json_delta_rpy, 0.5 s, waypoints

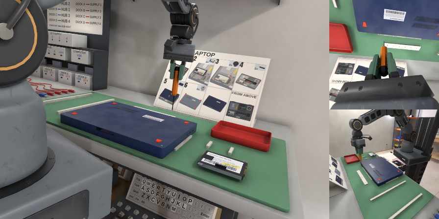R 605 103 173, 1 0 -100, -47 88 0, 18. Base. Camera -5 -317 257, 77 57 -27, 62 -78 12

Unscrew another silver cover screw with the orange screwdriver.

{"arm": {"position": {"x": -77.6, "y": -48.1, "z": 5.2}, "rotation": {"roll": 0.2, "pitch": 0.4, "yaw": -64.3}, "grip": 0.09}}
